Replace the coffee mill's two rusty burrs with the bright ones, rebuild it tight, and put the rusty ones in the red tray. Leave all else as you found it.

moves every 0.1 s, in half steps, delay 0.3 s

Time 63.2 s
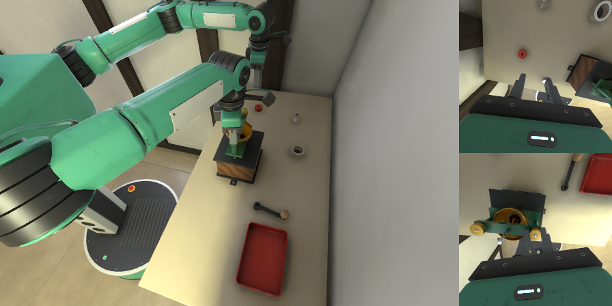C553 R495616350500600500520500402022e438550277 L517619428500600500481500402041e436574473

R499498496500384500500
R499498496500384500500
R499498496500382500500e508520501
R499498496500382500500
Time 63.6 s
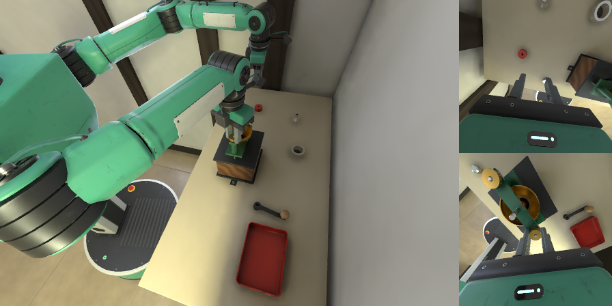C553 R495616350500600500587500452022e440555275 L517619428500600500481500402041e436574473

R499498496500384500500
R499498496500384500500
R499498496500382500500
R499498496500384500500e507518505
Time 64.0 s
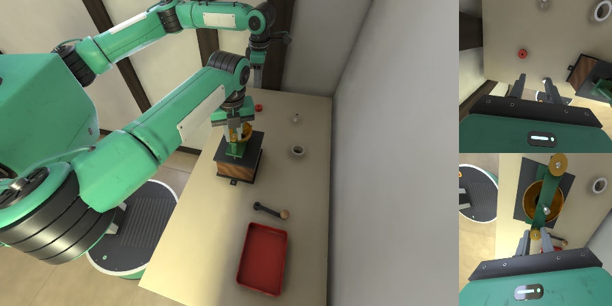C553 R494616350500600500597500525022e440558274 L517619428500600500481500402041e436574473

R501498496500382500500
R501498496500382500500
R501498496500384500500
R500498498500384498500e505514505
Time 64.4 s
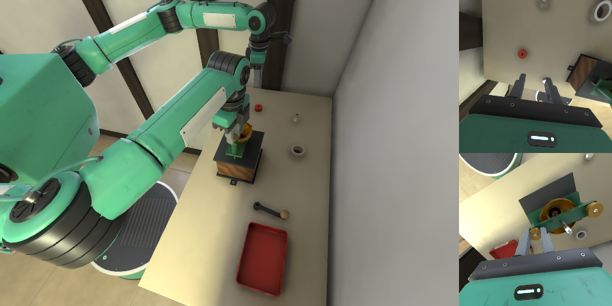C553 R494616350500600500533500594022e442563273 L517619428500600500481500402041e436574472

R500498498500400498512
R500498498500480500500
R498498498500568500500
R496496499500612500500
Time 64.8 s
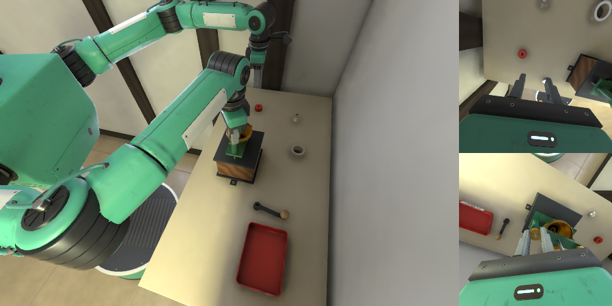C553 R494616350500600500461500592023e442566273 L517619428500600500481500402041e436574472

R496496499500622498500e497482506
R496498499500622500500
R496498497500622500500
R498498498500620500500
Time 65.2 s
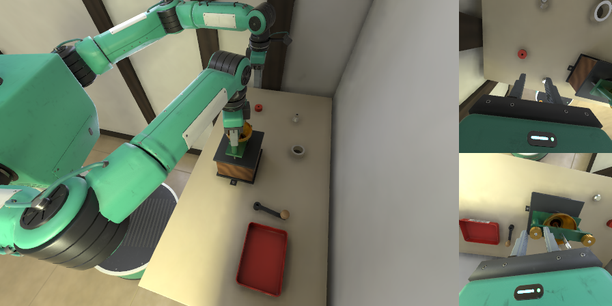C553 R495616350500600500518500598034e442564273 L517619428500600500481500402041e436574473

R498498498500622500500e495482507
R496498497500622500500
R496498497500622498500
R498498500500620498500
